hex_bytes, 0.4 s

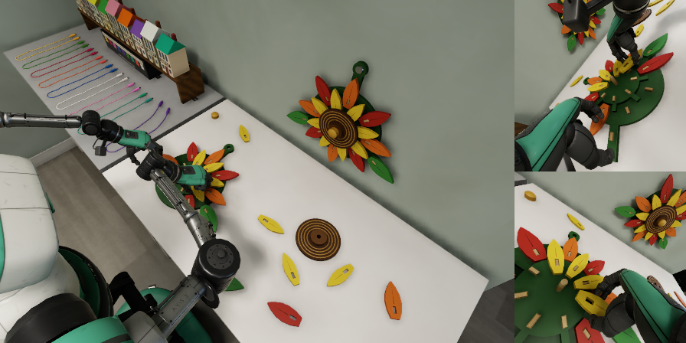R -205 799 547, 0 100 1, 89 0 46, 31, tips 14 21 124, 24 66 125, 6 68 125, -10 43 56, -22 42 51. L -394 786 657, 1 100 1, -96 1 -28, 56, tips 15 -11 124, 24 -82 125, 6 -82 126, -10 -40 66, -21 -39 60. Base. Camera 855, 0 79 61, 100 0 0

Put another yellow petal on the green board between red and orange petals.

81C7DC8167F87FC82CD3C8008008008008008008008008008008008008008008008008008008008008006A7800800800800800800800800800800800800800800800800800800
